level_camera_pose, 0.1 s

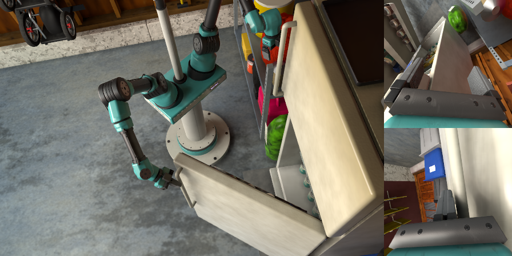R -267 1507 541, 79 56 -27, 33 0 95, 0. L 239 1305 1145, 12 98 -13, 72 0 69, 94. Camera 1742, -11 87 49, 99 13 0
R433877385579556473533500595000 L560826536512598487572500569094

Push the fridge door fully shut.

R439877397576559474533500595000
